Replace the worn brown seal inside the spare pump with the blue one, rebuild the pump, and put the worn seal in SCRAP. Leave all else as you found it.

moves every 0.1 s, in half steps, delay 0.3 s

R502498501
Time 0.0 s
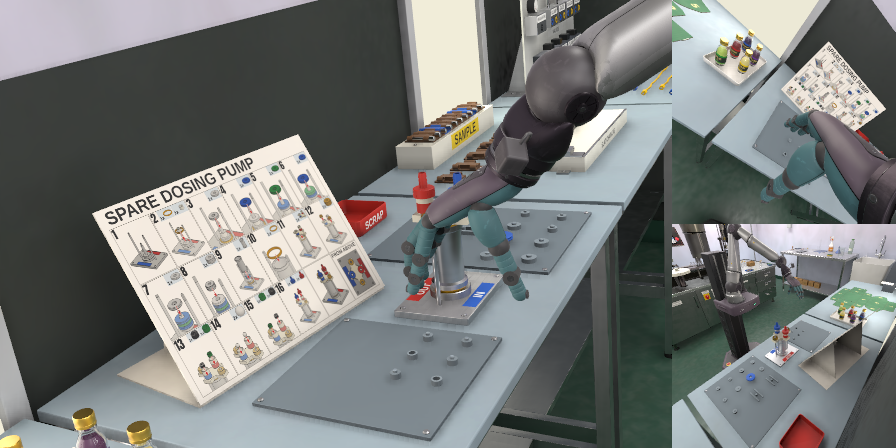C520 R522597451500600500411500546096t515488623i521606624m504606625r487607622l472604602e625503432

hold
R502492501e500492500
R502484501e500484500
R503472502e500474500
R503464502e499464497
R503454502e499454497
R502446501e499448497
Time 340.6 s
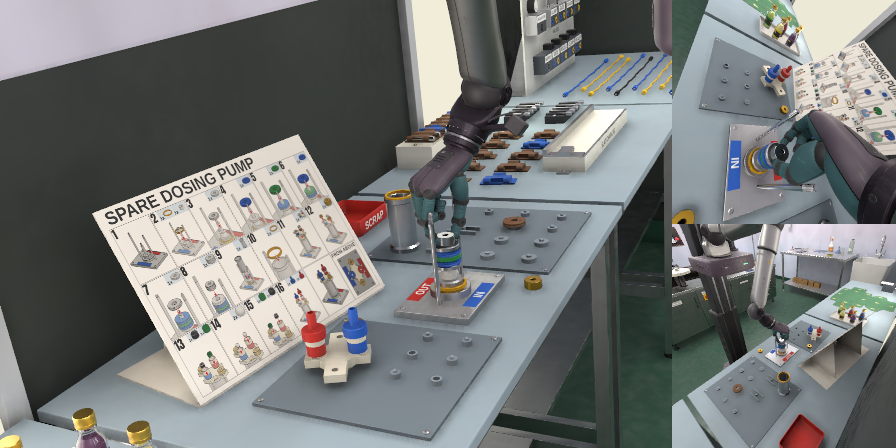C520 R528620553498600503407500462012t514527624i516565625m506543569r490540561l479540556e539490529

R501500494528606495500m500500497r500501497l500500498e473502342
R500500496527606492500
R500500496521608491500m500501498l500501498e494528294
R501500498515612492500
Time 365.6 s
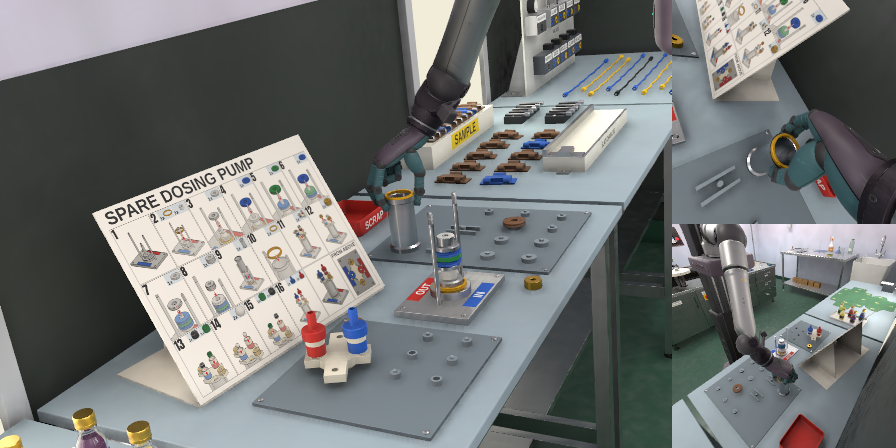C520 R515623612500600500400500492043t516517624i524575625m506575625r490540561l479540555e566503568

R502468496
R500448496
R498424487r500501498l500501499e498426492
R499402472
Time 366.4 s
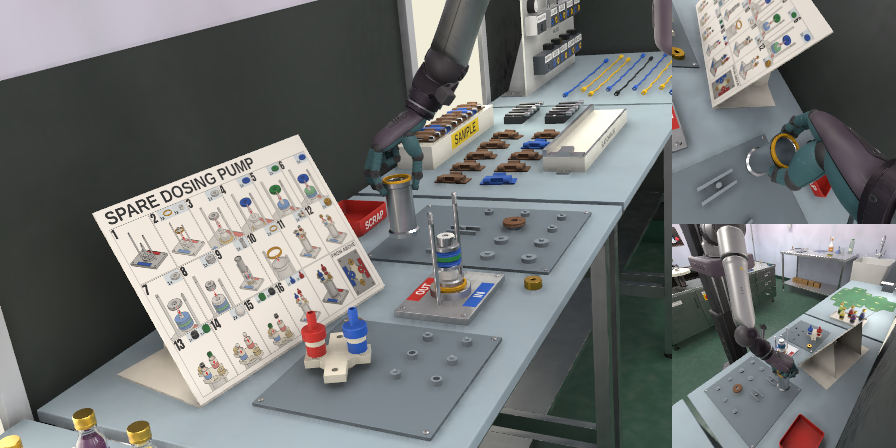C520 R515613610500600500400500492043t516517624i524575625m506575625r490542556l478542551e565492567

R507460367
R510468364e508428468
R511472363
R510472364
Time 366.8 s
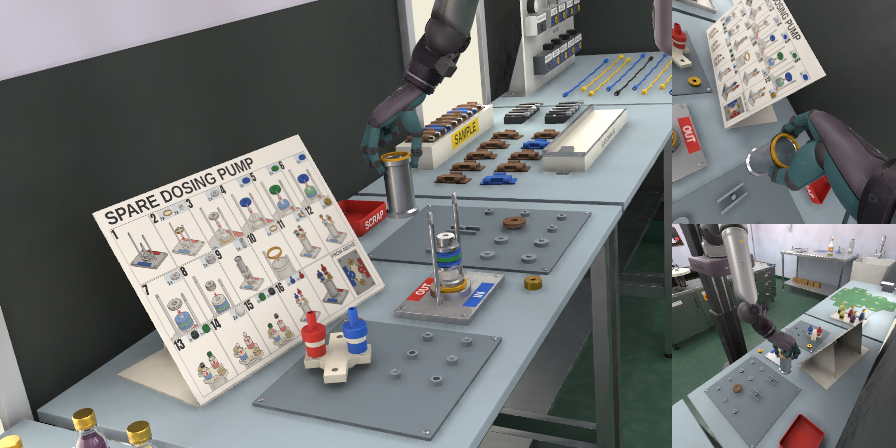C520 R515600596499600500400500492043t516517624i524575625m506575625r490543556l478542551e565474561

R517474373
R527478387
R541484408
R554490429
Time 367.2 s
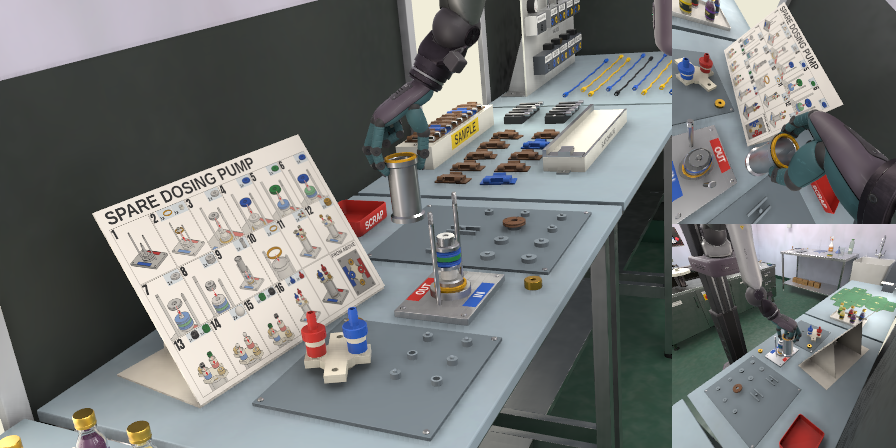C520 R516595572499600500400499492043t516517624i524575625m506575625r490543556l478542551e566460554

R559494446
R555496462
R542496473
hold
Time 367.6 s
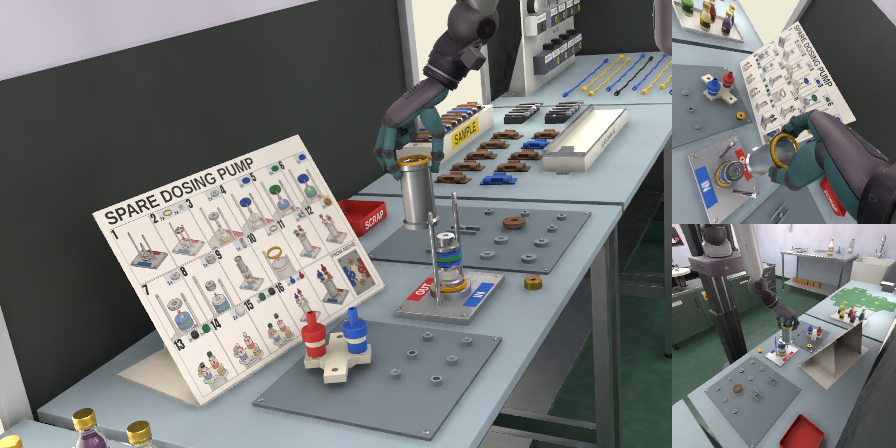C520 R522593557500600500400500492043t516517624i524575625m506575625r490543556l478542551e565455549

hold
hold
hold
R503498499
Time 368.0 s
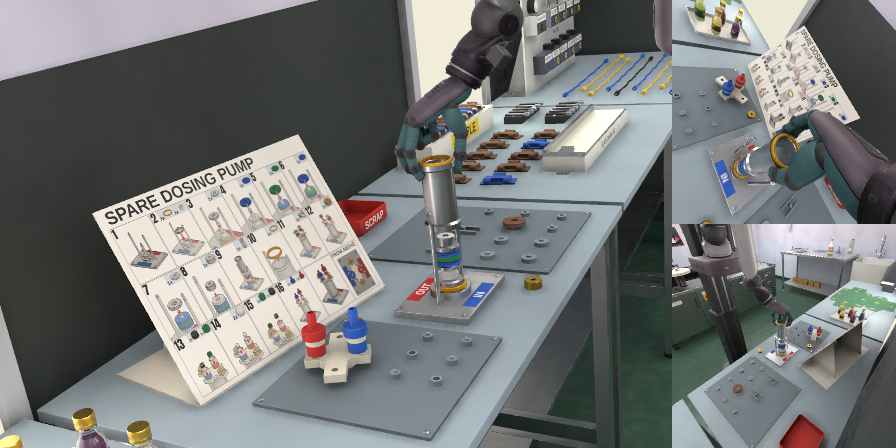C520 R528593553500600500400500492043t516517624i524575625m506575625r490543556l478542551e565454548

hold
hold
hold
hold
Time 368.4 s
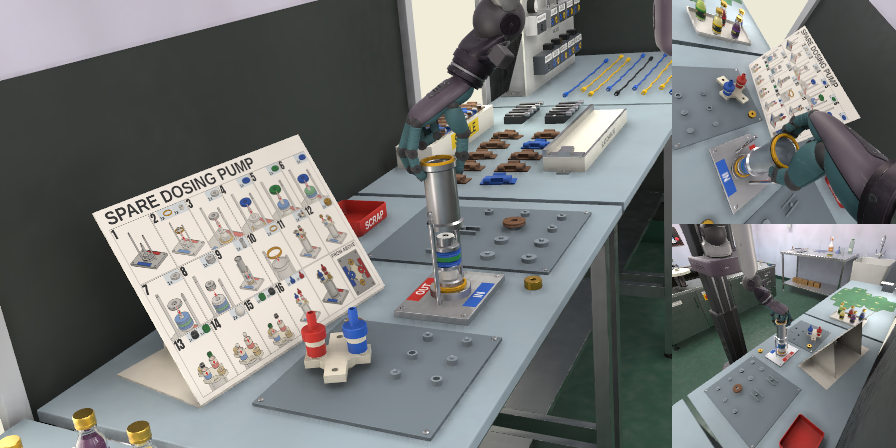C520 R528593553500600500400500492043t516517624i524575625m506575625r490543556l478542551e565454548

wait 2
R502510501
R501524503
R500534504
R501536503
R501532503
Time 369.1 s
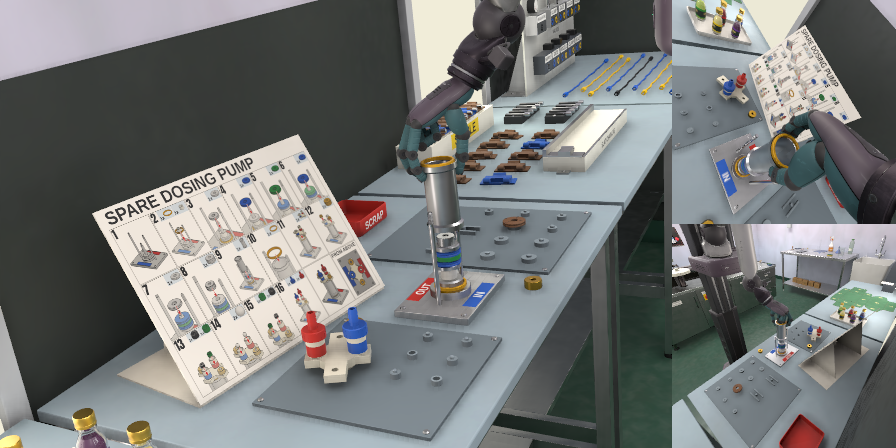C520 R528594553500600500400500492043t516517624i524575625m506575625r490543556l478542551e564456549

R503530499t503528493m499484495
R503528499
R503528499
R503538499
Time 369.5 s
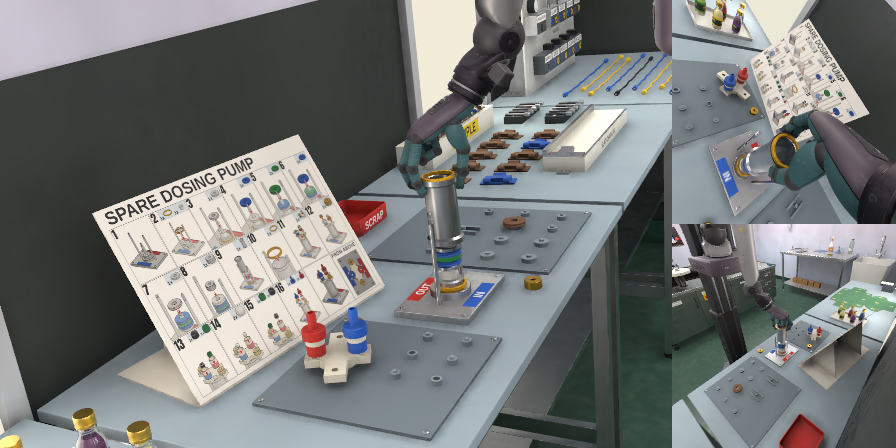C520 R528600553500600500400500492043t516517624i524575625m506575625r490543556l478542551e561462550

R504548497
R505556496
R506556497
R505548498
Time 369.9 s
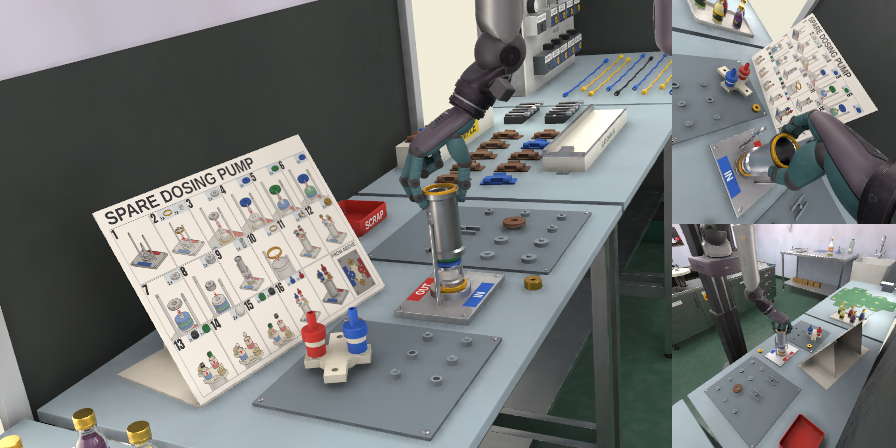C520 R528605553500600500400500492043t517517624i523575625m506575625r490543556l478542551e560465551

R505536498t500528493i499485497
R504526500
R504518497
R503510499
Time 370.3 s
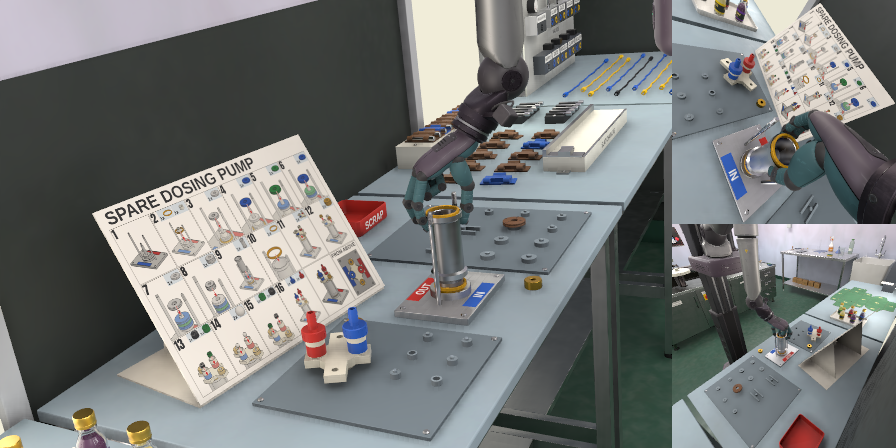C520 R528615553500600500400500492043t517517624i524575625m505575625r490543556l478542551e556476553

hold
hold
hold
R504500500t501515498i499492499m500492498
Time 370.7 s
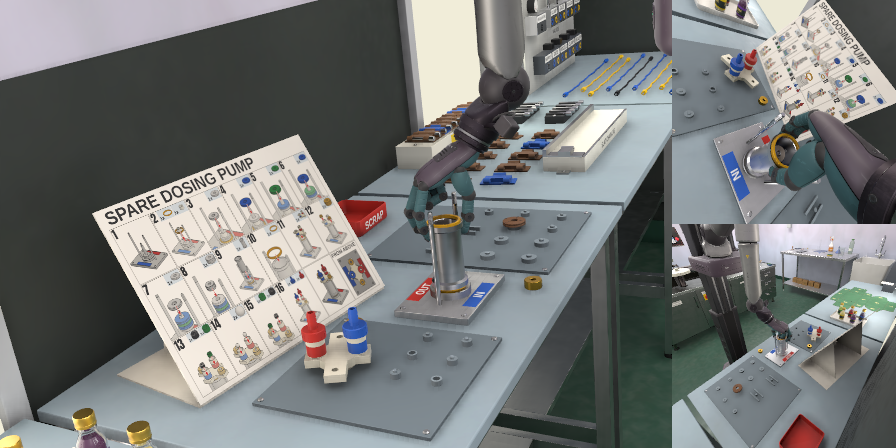C520 R528618553499600500400499492043t516517624i524575625m506575625r490543556l478542551e556479554

Rt499500500i500499500m500499500
Rt500498500i500502500m500502500
Rt500496500i500504500m500504500
Rt500491500i500510500m500510500r500499502l500499501
Rt500489500i499513500m500513500r501496503l500500503
Rt500493500i499508500m500508500r500499505l500499503
Rr500499503l501497504
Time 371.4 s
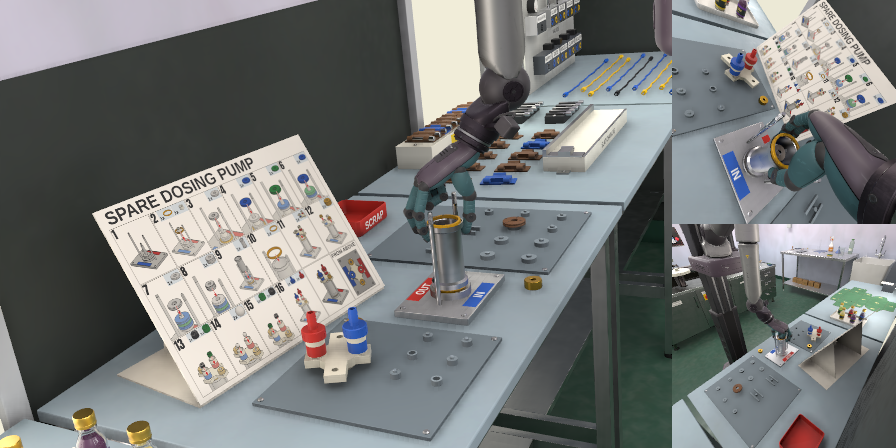C520 R529618553500600500400500492049t516514624i524578625m506578625r490543556l478542551e556479554

Ri500499500m501499500r500501505l501498505
hold
Rr500501503
Rr500500502l500500502
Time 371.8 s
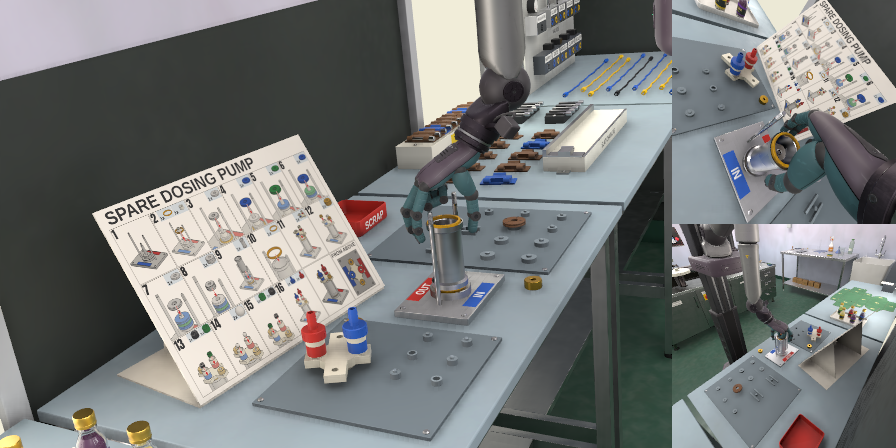C520 R529618553500600500400500492069t516505624i523589625m506589626r490541561l478539556e556479554

hold
Rr500499501
R501492498t499489500i500512500m500512500r500499501
R501480498t500483499i500518499m500518500
R501462498
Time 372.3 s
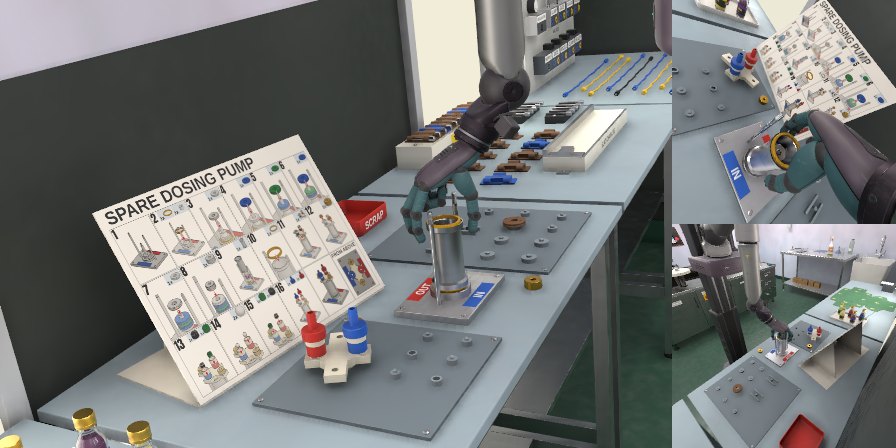C520 R529618553500600500400500492069t516505624i524588625m507588626r490541565l478539560e556479554

R503440499
R501422498
R499412497e524416477
R483422481500502500500
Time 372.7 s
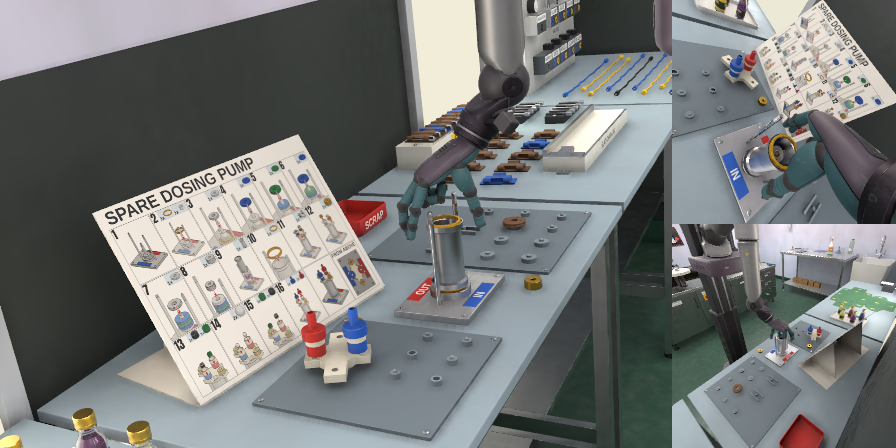C520 R529614553500600500400500492096t515489623i524606624m507605626r490540566l478539560e557474553

R459444455500506500500
R435470428500510500500
R415486410500514500500
R406494401500514500500
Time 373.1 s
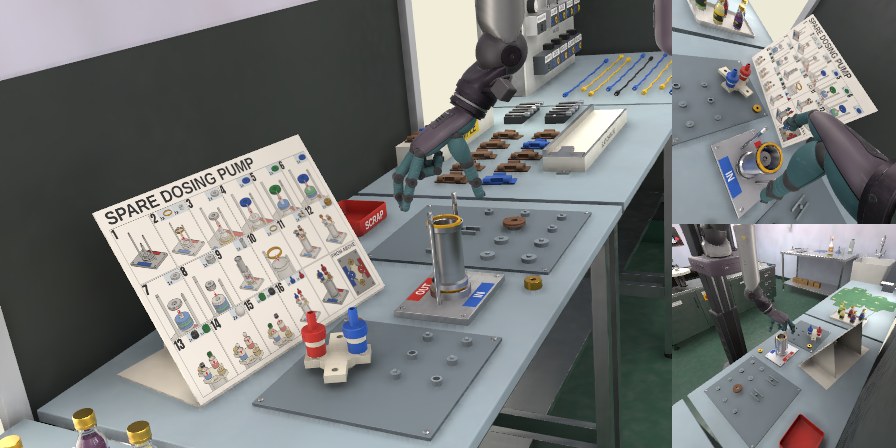C520 R527602552500600500400500492096t516488623i524606624m507606626r490540566l478539560e559462548

R403498397500516500500
R404506395500514500500
R404516395500514500500
R407528399500512500500
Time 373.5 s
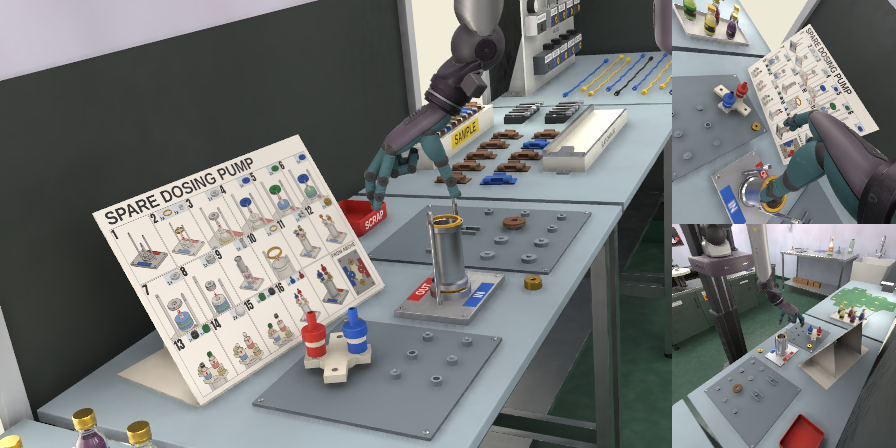C520 R513599538500600500400500499096t516488623i524606624m507606626r490540566l478539560e551461533

R408542402
R417556409500506500500
R425564420
R440562435
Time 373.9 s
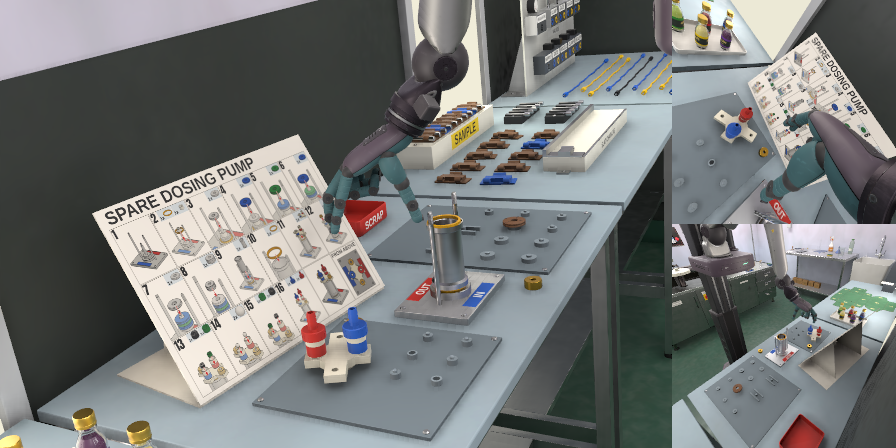C520 R498602521501600500400501507096t516488623i524606624m507606626r490540566l478539560e543466515

R456550451501500503500
R473534467
hold
hold
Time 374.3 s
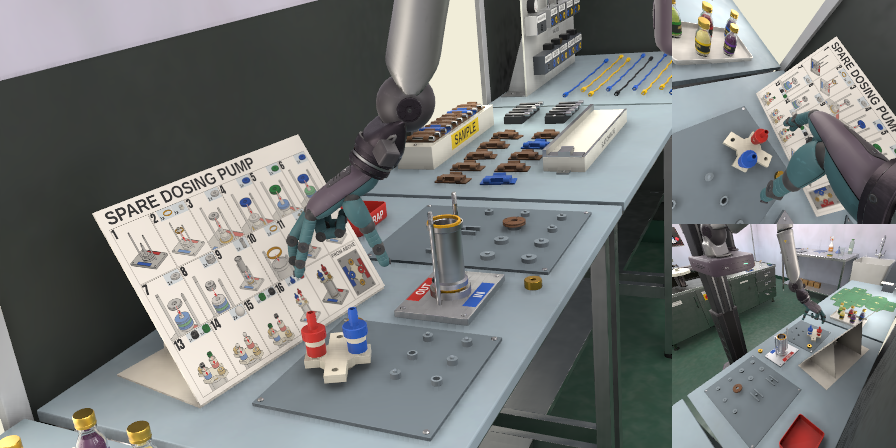C520 R485612509501600500400501509096t516488623i524606624m507606626r490540566l478539560e537477503

hold
hold
hold
hold
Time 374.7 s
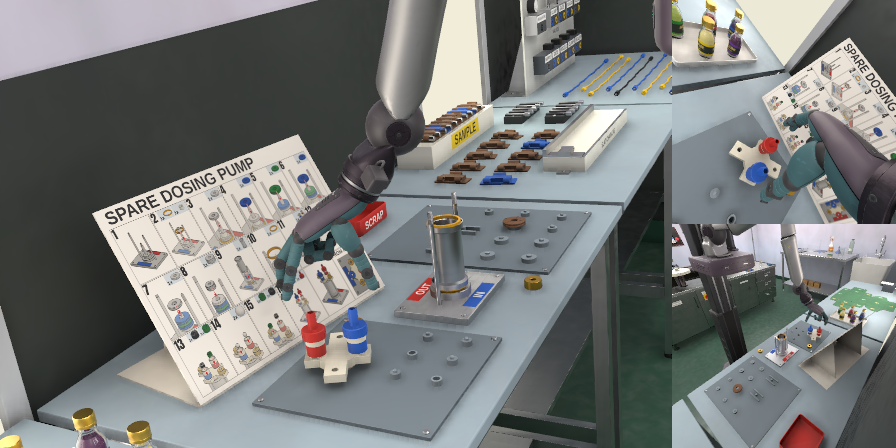C520 R483615506500600500400500509096t516488623i524606624m507606626r490540566l478539560e536480500

R502498501
hold
hold
R504498502
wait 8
R502518501
R502540501
R502560501
R502566501
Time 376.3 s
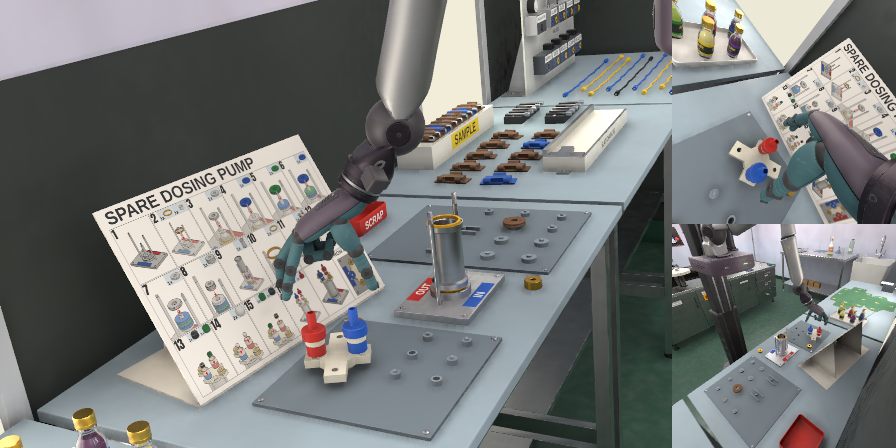C520 R483616506500600500400500509096t516488623i524606624m507606626r490540566l478539560e536480501

R502558501
R503544499t499510502i500492502m500494500
R503532499i500485501m500488499
R503524499m500489500
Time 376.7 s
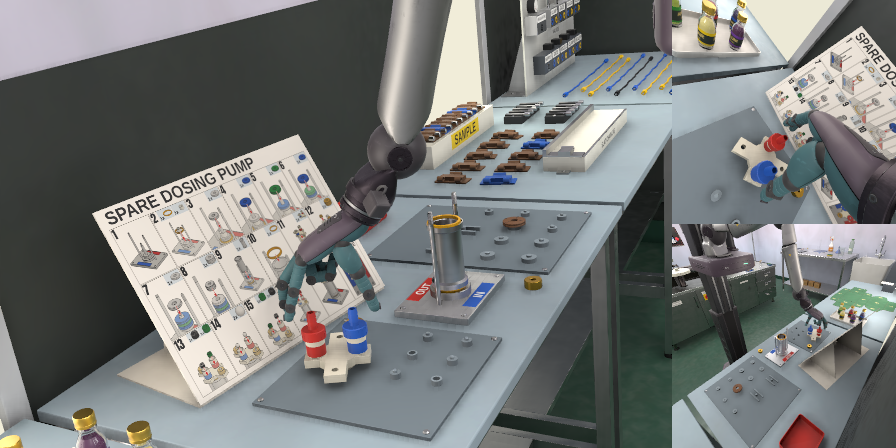C520 R482626506500600500400500508096t516488623i524606624m507606626r490540566l478539560e535490501

Rt500501500i500502500m500495500
Rt501504501i500500501m500500501
Rt501511502i499496501m500497500r500500498l501500498
R504502502t500518502i499491501m500493500r500500497l501500497
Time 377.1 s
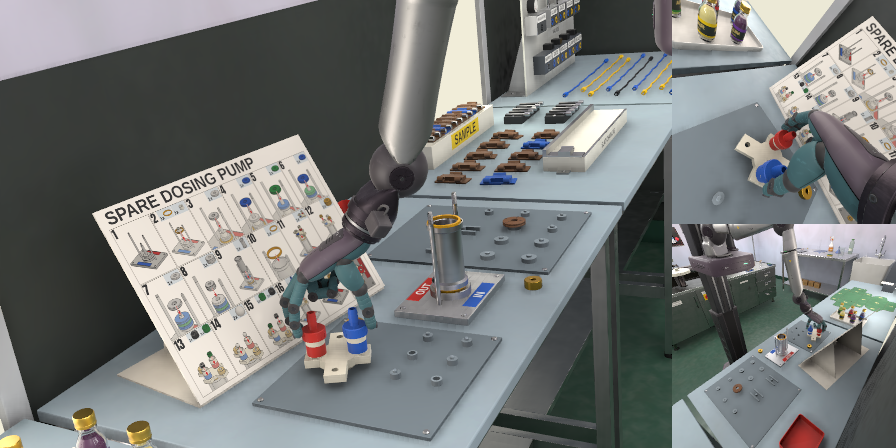C520 R482630506500600500400500509088t515494624i524597625m506597625r490540566l478539560e534494500

Rt500521502i499490501m500490500r500500497
Rr500500497l501500497
Rm500490500r500500497
Rr500500497l501501498
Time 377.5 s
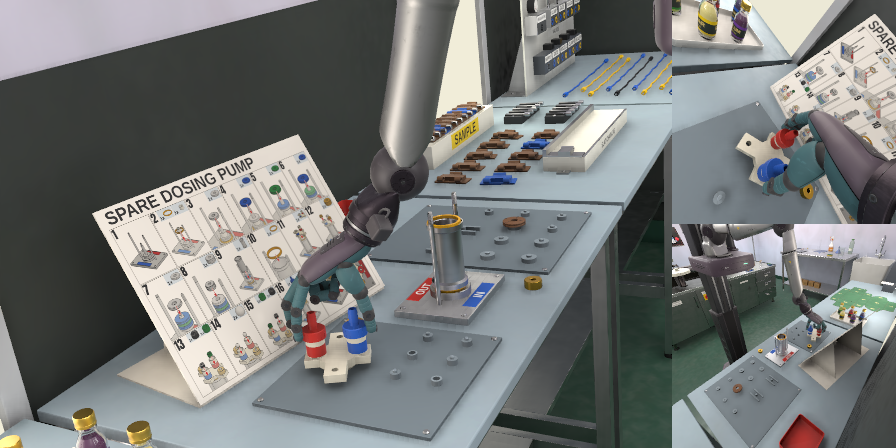C520 R482631506500600500400500509085t515496625i524597626m506597625r490540563l479539557e534495500

Rr500500497l500500498
Rt499520502l500500498
Rr500501497l500500498
Rl500501498
Rr499501498
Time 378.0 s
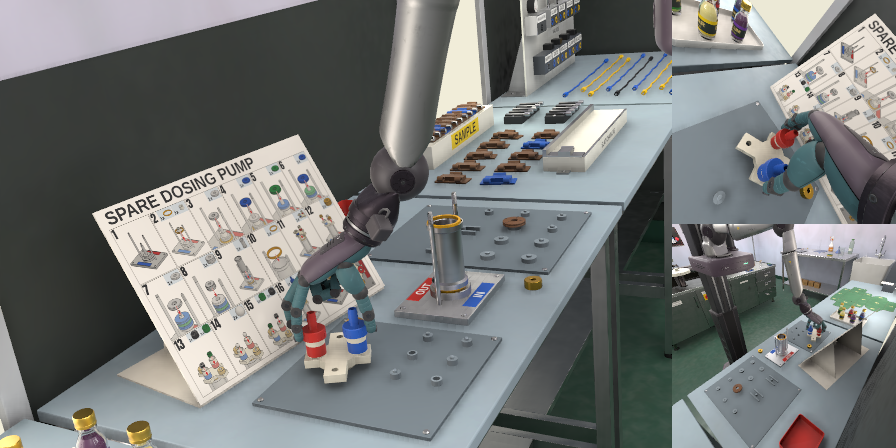C520 R482631506500600500400500509085t515496625i524596626m506596625r491540559l479539554e534495501

Rr499501499l500501499
Rt499520501r499501499l500501499
Rr500502499
Rl500501499
R504492502
R504480502
R504458502
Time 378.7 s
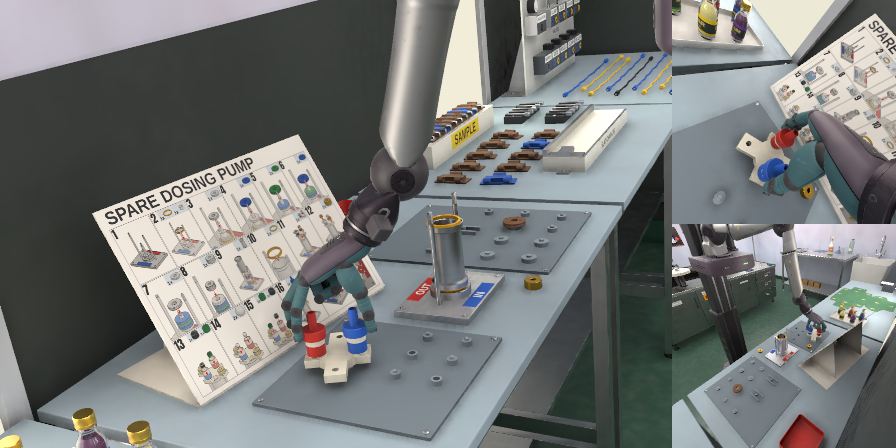C520 R482631506500600500400500509085t514496625i524596626m506596625r490543556l478541551e534495501

R504434502t501519502i499490501m501490500
R508406507e515412501
R514384512e523392508
R521366520e534376514
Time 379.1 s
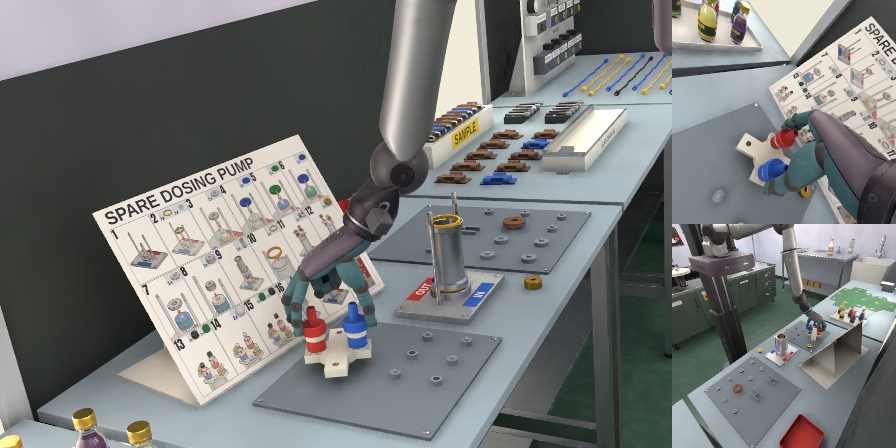C520 R482626506500600500400500509085t514497625i524596626m506597625r490543556l478542551e535490501

R529358527500502500500t501520502i498491501m501491500
R542366541500506500500
R558378557500512500500
R575404575498518499500
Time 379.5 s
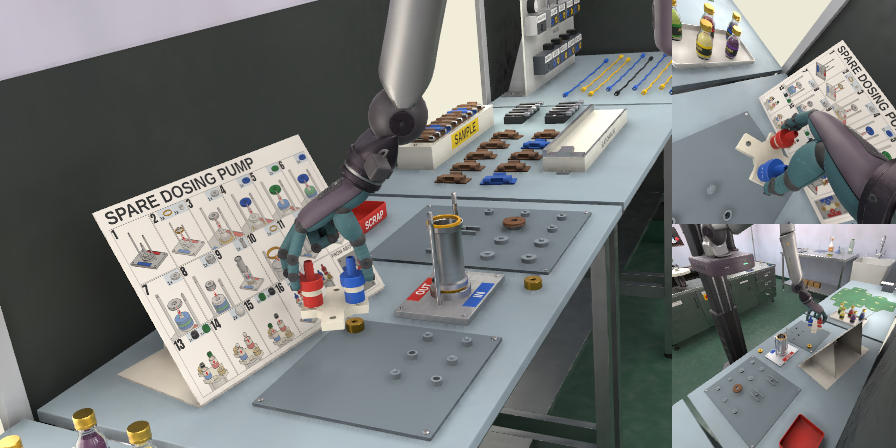C520 R485607509500600500400500509085t514496625i524596626m506596625r490543556l478542551e539471502

R590430590498524499500t502520501
R600458600498528499500
R605478605498532499500i498490501
R608490607501532498500
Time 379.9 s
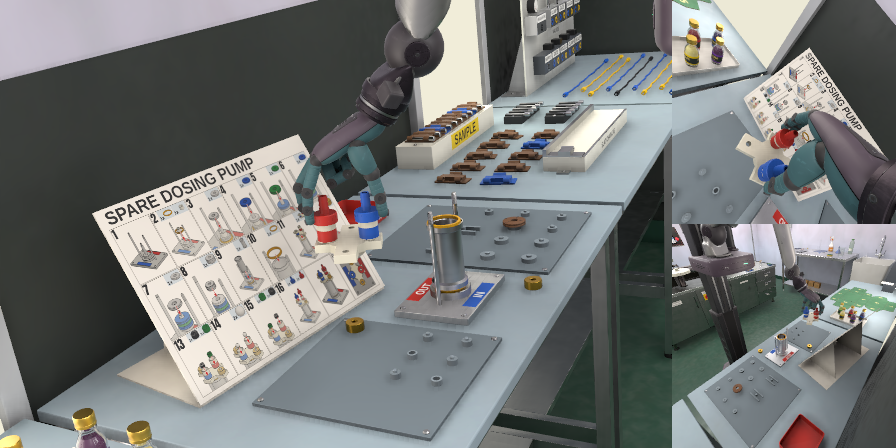C520 R493591517500600500401499516085t514497625i524596626m506597625r490543556l478542551e546457506

R608494607501532498500t500519502
R607496604500532500500
R600496600500530500500
R584500584500526500500
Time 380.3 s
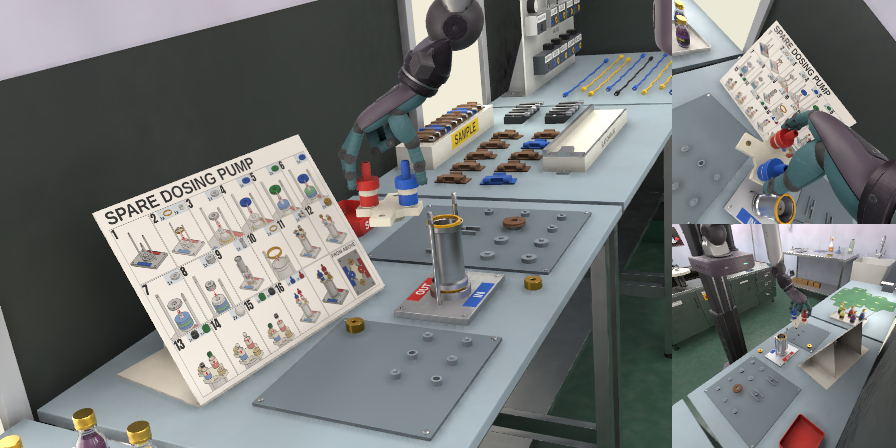C520 R512588536500600500406500534085t515497625i524596626m506597625r490543556l478542551e552450517

R566506563500520500500
R542514539
R525520521
R511518508
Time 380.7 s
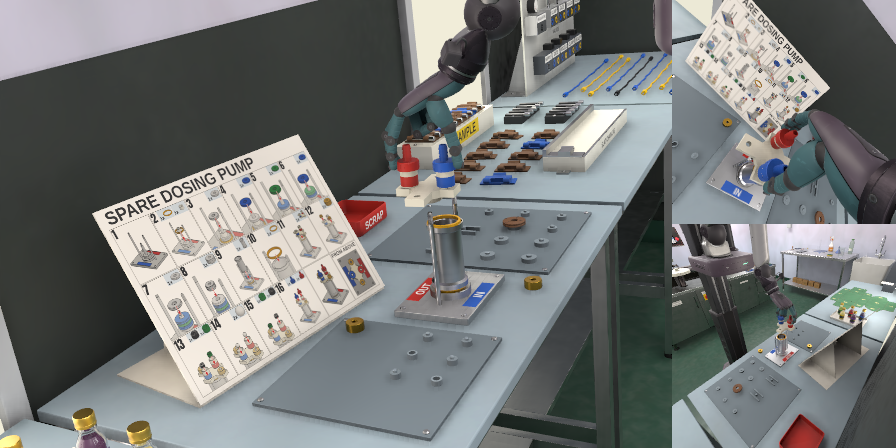C520 R526588550500600500412500548085t515497625i524596626m506597625r490543556l478542551e556450527

hold
hold
hold
Rt501519501
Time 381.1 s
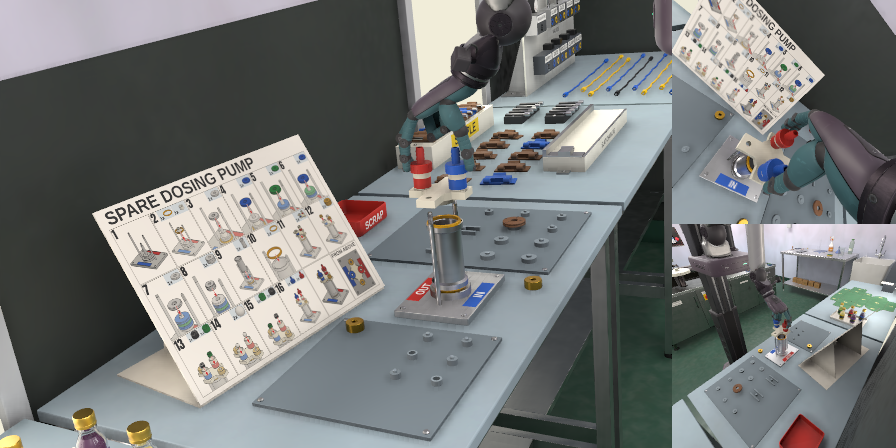C520 R528591553500600500413500550085t515497625i524596626m506597625r490543556l478542551e555452530

hold
hold
hold
hold
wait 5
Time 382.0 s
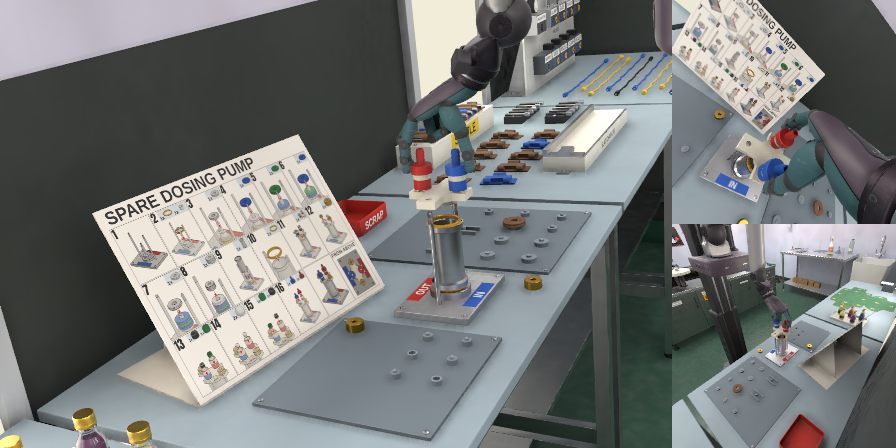C520 R528591553500600500414500550085t515497625i524596626m506597625r490543556l478542551e555453529

hold
hold
hold
hold
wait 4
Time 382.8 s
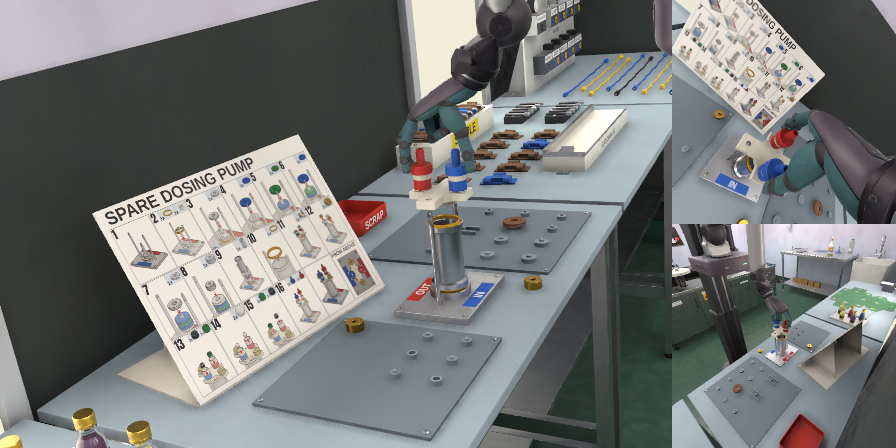C520 R528591553500600500414500550085t515497625i524596626m506597625r490543556l478542551e555453529

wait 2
R502498501501502498500
R502500501499504497500i497489501
hold
R503502499
R503502499501502498500i498490501
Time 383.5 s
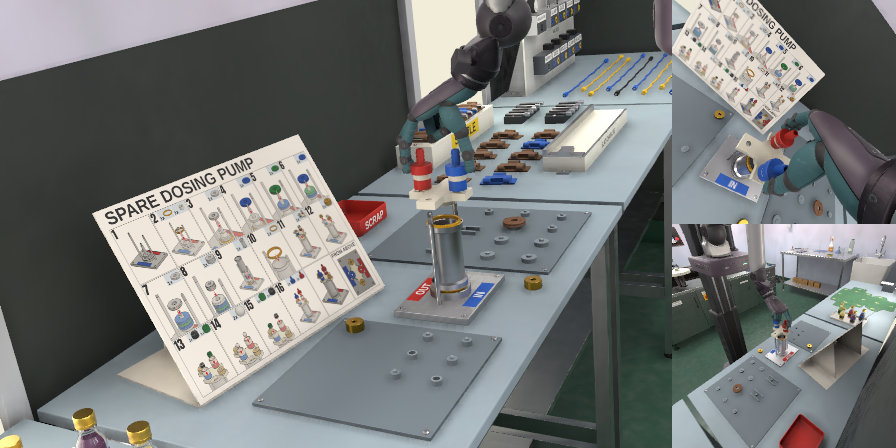C520 R528591553500600500414501551085t515497625i524596626m506597625r490543556l478542551e554453529

R503504499
R502506501
R502508501500502500500
R502508501
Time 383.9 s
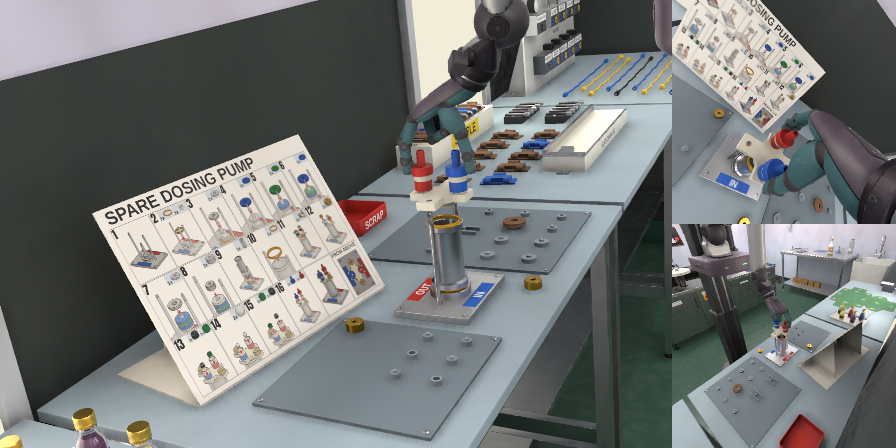C520 R528592553502600500415502552085t515497625i523596626m506597625r490543556l478542551e554453528

R503508499
hold
hold
hold
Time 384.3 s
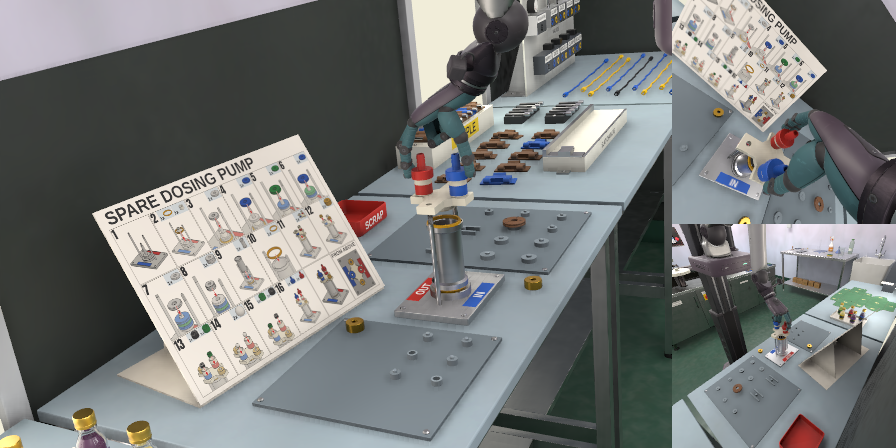C520 R528593553502600500415502553085t515497625i523596626m506597625r490543556l478542551e553455528

hold
Rt500519501
hold
hold
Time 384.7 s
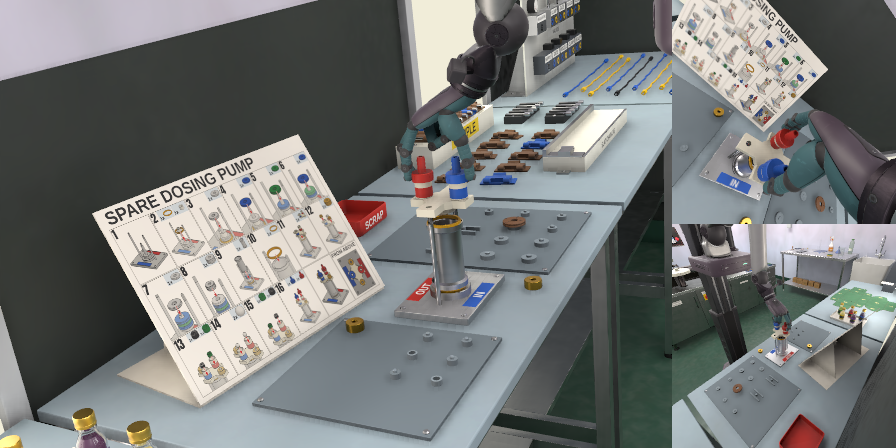C520 R528594553502600500415502553085t515497625i523596626m506597625r490543556l478542551e552455528

Rt500519502
hold
Ri499489501
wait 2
Ri498490501
hold
R502502501
R502510501
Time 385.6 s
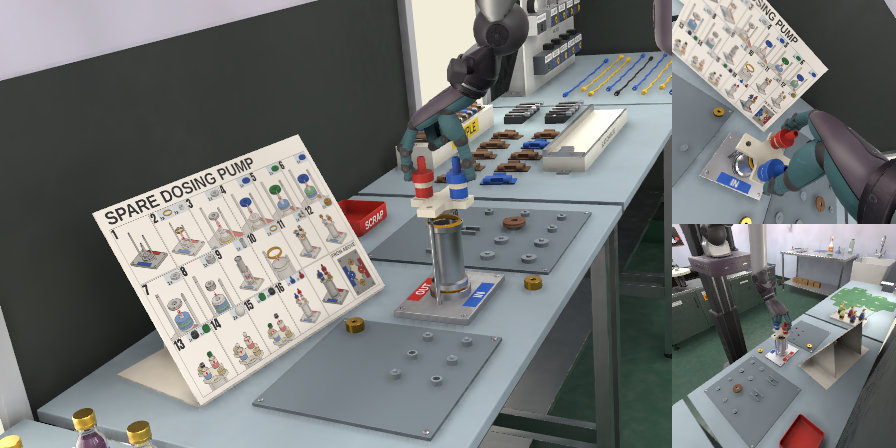C520 R528594553502600500415502553085t514496625i524596626m506596625r490543556l478542551e552455528

R502514501
R502516501
R502514501
R502512501
R504510500m502491499
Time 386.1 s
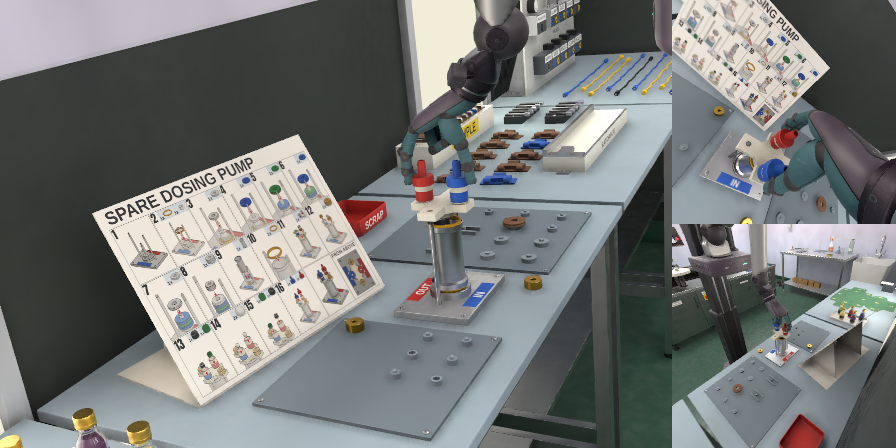C520 R528596553502600500415502553085t514496625i524596626m506596625r490543556l478542551e551457529

R503510499
hold
Rm501491500
hold
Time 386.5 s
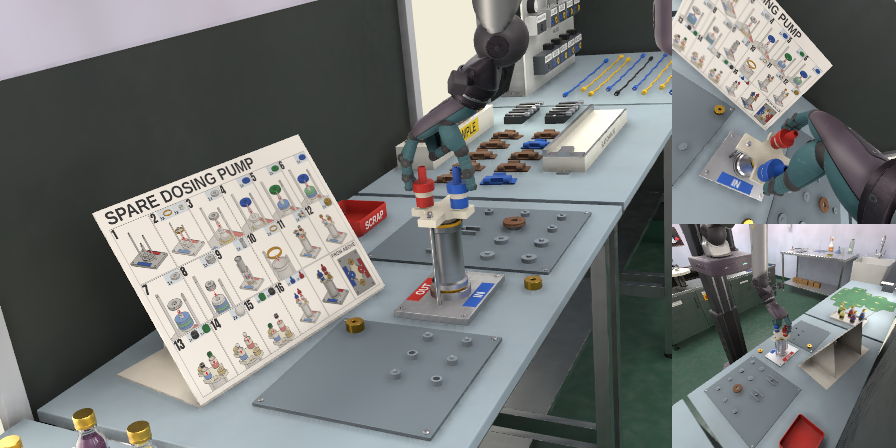C520 R528599553502600500415502553085t514496625i524596626m507596625r490543556l478542551e550460529

hold
R504498502
hold
hold
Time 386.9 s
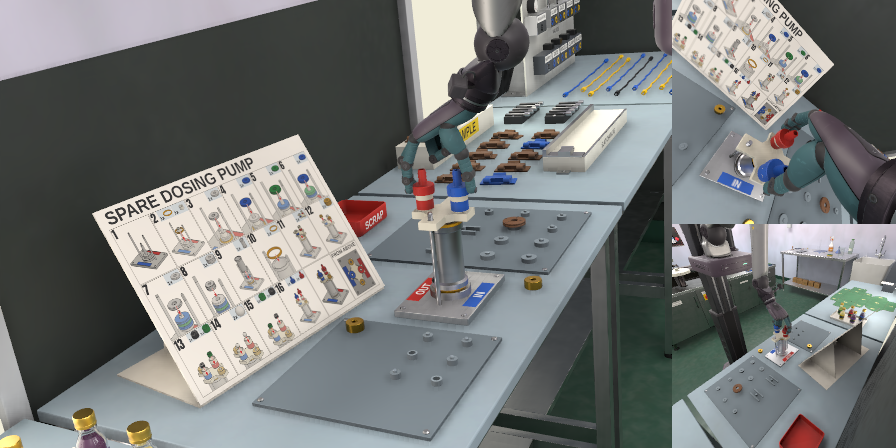C520 R528599553502600500415502553085t514496625i524596626m507596625r490543556l478542551e550460529

hold
Rt501520502
hold
hold
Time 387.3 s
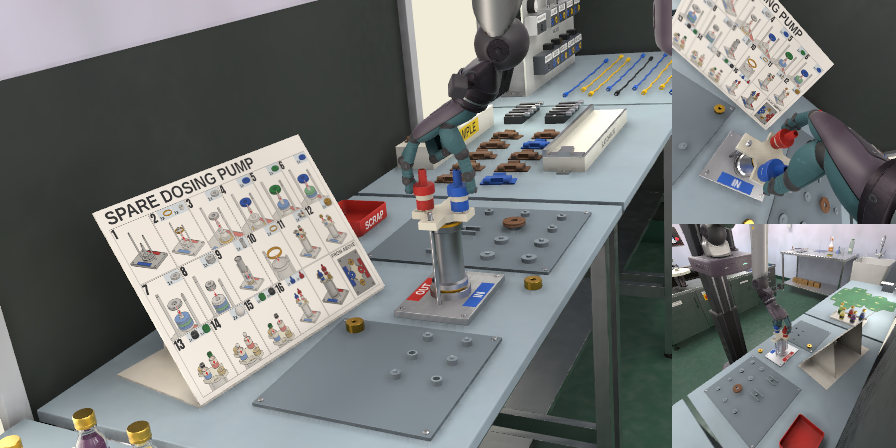C520 R528599553502600500415502553085t514496625i524596626m507596625r490543556l478542551e550460530

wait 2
R503500499
R503502499
R503506499
R502506501
Rm500491500
R502500501t502519502
hold
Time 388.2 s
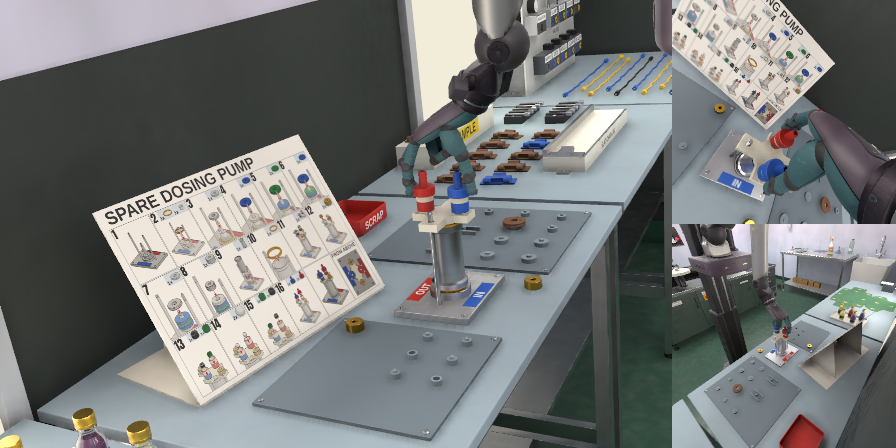C520 R528600553502600500415502553085t515496625i524596626m507597625r490543556l478542551e549461530

Ri498489501
Rt501520501
hold
hold
Rt500519502m501491500
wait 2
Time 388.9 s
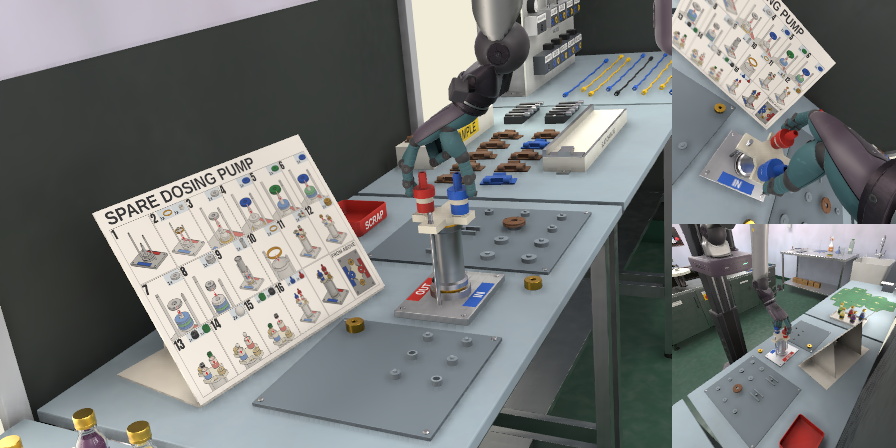C520 R528601553502600500415502553085t515496625i524596626m506596625r490543556l478542551e549462530

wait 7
Rt499520501
hold
hold
hold
hold
Rt500513502i498493501m501494500
Rt500503500i500498500m500499500
Rt500499500i500502500m500502500
Rt500497500i500504500m500504500
Rt500494499i500507500m500507500r500500501l500500501
Rt500493499i500507499m500508500r500498504l500499503
Rt500496499r500499503l501497504
Rr500498506l500499504
Rr500499505l500500502
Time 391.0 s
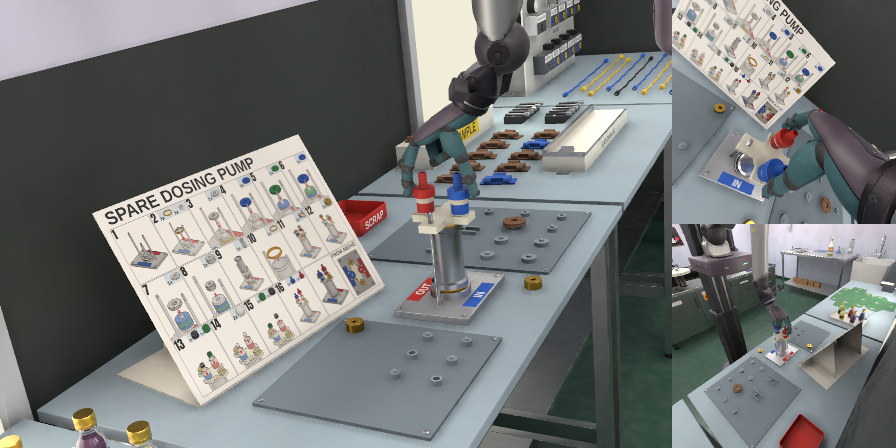C520 R528601553502600500415502553096t515491624i524603625m506603625r490543556l478542551e549462530

Rr500500504l500500502
Rr500500502
Rr500500502l500500502
R503494499r500500502l501500502
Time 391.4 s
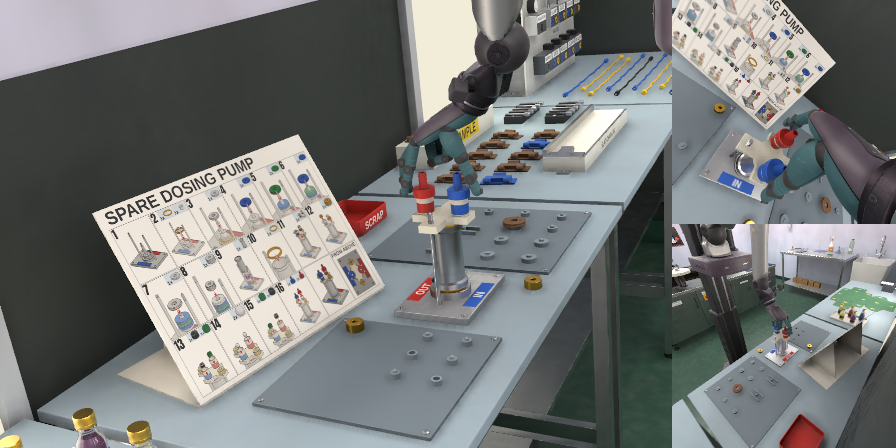C520 R528601553502600500415502553096t515488623i524606624m506606625r490540563l478540555e549462530

R503484499e505486491
R503468499r500500501l500500501e513472489
R504448500l500500501e524452486
R508434502500496500500
R520434509500486500500
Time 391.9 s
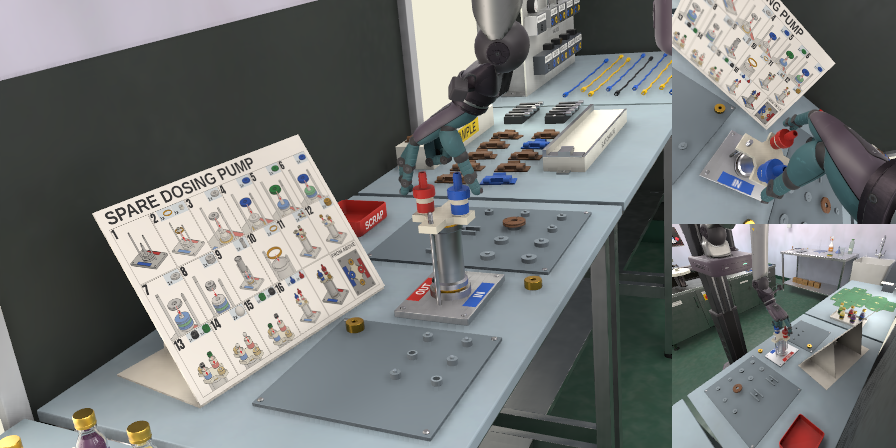C520 R528599553502600500415502553096t515488623i524606624m506606625r490541566l479540558e550460529

R539446521500474500500
R563468534499456502500
R583488545499440502500
R598504551498430504500
